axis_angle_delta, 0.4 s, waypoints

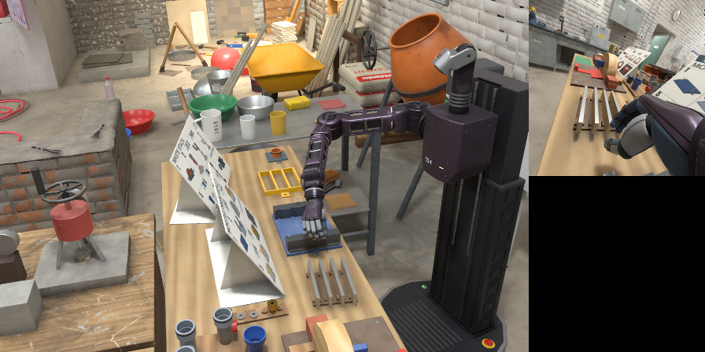R 557 9 96, -11 39 -91, 75 63 18, 17, tips 12 24 104, 18 54 105, 4 54 105, -11 55 102, -23 57 92. Base. Camera 1220 1140 1031, -34 -81 -48, -91 41 -6

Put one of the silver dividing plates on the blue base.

position: 4.5 5.0 -0.2; rotation: 0.36 0.27 -0.89 26.4; gripper: 1.7; thumb: 0.0 0.0 0.1; index: 0.0 0.0 0.0; middle: 0.0 0.0 0.0; ring: 0.0 0.0 0.0; little: 0.0 0.0 0.0
